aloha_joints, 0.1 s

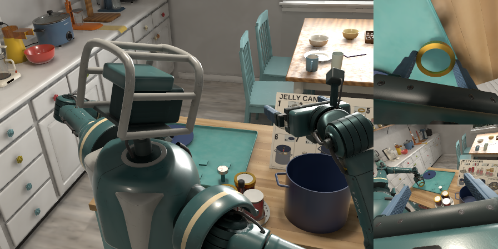R joints 67 64 6 124 -57 78 11, 291 -205 1454, 45 86 -24, 89 -46 1, 110. L joints 86 90 -107 107 -97 69 -80, 342 471 940, 1 1 -100, -99 16 -1, 73. Torso joints 489. Base. Camera -344 -677 1876, 51 69 -51, 78 -63 -8
[1.495, 1.568, -1.875, 1.869, -1.697, 1.205, -1.402, 0.66, 1.163, 1.119, 0.112, 2.172, -0.999, 1.364, 0.193, 1.00, 0.489, 0.000, 0.000, 0.000]

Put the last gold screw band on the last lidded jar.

[1.515, 1.516, -1.822, 1.966, -1.695, 1.288, -1.126, 0.55, 1.163, 1.118, 0.112, 2.172, -0.999, 1.364, 0.193, 1.00, 0.489, 0.000, 0.000, 0.000]
